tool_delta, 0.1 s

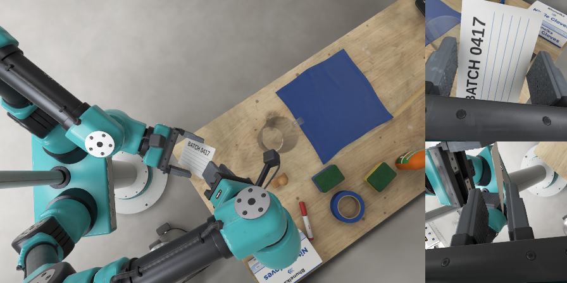R 13 563 -3, -46 70 54, 75 63 -17, 22. L -42 617 36, 91 28 -29, -34 15 -93, 76. Camera 1856, 1 99 11, 100 -1 0

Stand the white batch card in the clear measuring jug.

R500500523500500500497 L500500500500500500499
